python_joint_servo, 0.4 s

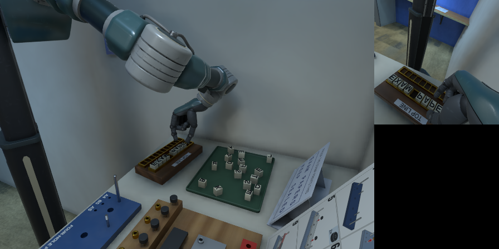R joints 30 57 -55 90 -83 91 89, 330 -267 79, -27 -15 -95, -49 87 0, 15, tips 15 26 124, 15 69 126, 6 43 74, -10 41 65, -21 39 59. Torso joints 832. Base. Camera -39 -849 439, 51 76 -41, 82 -57 -2
arm.servo_j([0.527, 1.002, -0.959, 1.573, -1.451, 1.589, 1.551])
arm.gripper.move(0.015)
arm.move_thumb(0.015, 0.026, 0.124)
arm.move_index(0.015, 0.069, 0.126)
arm.move_middle(0.006, 0.043, 0.074)
arm.move_ring(-0.010, 0.041, 0.065)
arm.move_little(-0.021, 0.039, 0.059)
torso.move(0.832)
base.move(0.000, 0.000, 0.000)

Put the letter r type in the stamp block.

arm.servo_j([0.601, 1.047, -1.089, 1.713, -1.689, 1.818, 1.030])
arm.move_thumb(0.015, 0.025, 0.124)
arm.move_index(0.015, 0.068, 0.126)
arm.move_ring(-0.010, 0.040, 0.066)
